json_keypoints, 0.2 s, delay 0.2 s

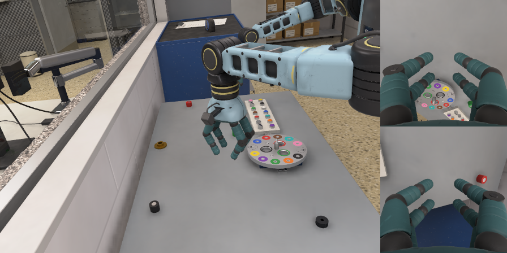R 469 -441 70, 46 14 -88, 88 3 47, 30, tips 19 -23 131, 19 23 131, -19 23 131, -19 -23 131. L 506 152 145, 0 1 -100, 84 -54 0, 30, tips 18 23 131, 19 -23 131, -19 -22 131, -19 23 131. Base. Camera 540 767 531, 7 -88 -46, -99 -2 -11
{"right": {"points": [413.2, -458.1, 175.3, 446.6, -442.3, 58.5, 490.7, -440.6, 82.0], "thumb": [18.6, -22.9, 131.2], "index": [18.6, 23.3, 131.1], "middle": [-18.6, 23.3, 131.1], "ring": [-18.6, -23.3, 131.1]}, "left": {"points": [506.1, 150.8, 265.0, 527.3, 138.7, 144.9, 485.5, 165.8, 145.1], "thumb": [18.5, 22.8, 131.0], "index": [18.6, -23.2, 131.0], "middle": [-18.6, -22.4, 131.2], "ring": [-18.6, 23.2, 131.0]}, "base": [0.0, 0.0, 0.000]}

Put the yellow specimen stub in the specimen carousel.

{"right": {"points": [362.1, -488.5, 168.7, 375.6, -405.4, 79.5, 422.9, -421.3, 86.1], "thumb": [18.6, -23.0, 131.2], "index": [18.6, 23.6, 131.2], "middle": [-18.6, 23.6, 131.2], "ring": [-18.6, -23.6, 131.2]}, "left": {"points": [506.1, 150.8, 265.0, 527.2, 138.8, 144.9, 485.6, 165.9, 145.1], "thumb": [18.5, 23.2, 131.0], "index": [18.6, -23.6, 131.2], "middle": [-18.6, -22.6, 130.8], "ring": [-18.6, 23.6, 131.0]}, "base": [-0.1, 0.0, 0.000]}
